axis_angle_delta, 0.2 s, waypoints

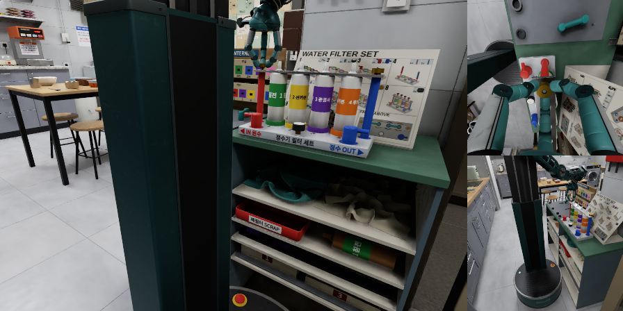R -171 424 978, 1 0 -100, 53 85 0, 21, tips 0 -19 152, 15 9 151, -16 9 151. Base. Camera 241 -335 983, -53 78 -35, 82 57 2

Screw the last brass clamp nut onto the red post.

position: 0.0 0.0 0.0; rotation: 0.02 0.00 -1.00 31.0; gripper: 0.6; thumb: 0.0 1.6 -0.8; index: -1.9 -1.1 -1.1; middle: 2.1 -1.3 -1.3
base: 0.0 0.0 0.0
